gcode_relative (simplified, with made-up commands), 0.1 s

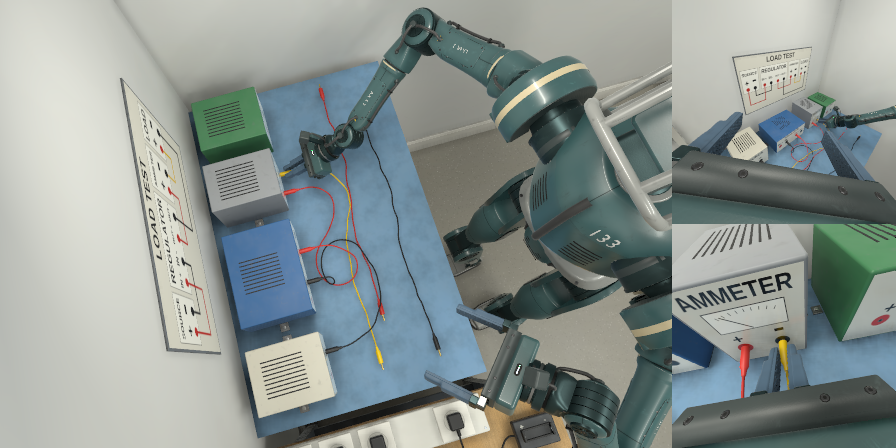R 517 -471 56, 81 -16 -57, -17 -98 3, 11. L 423 100 496, 59 -75 -30, -81 -56 -18, 110. Base. Camera 560 69 1291, -7 -27 -96, -90 43 -5

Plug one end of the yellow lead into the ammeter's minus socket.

T1 G91 G1 X0.1 Y-0.1 Z0.4 A0.0 B0.0 C0.0 S0.0
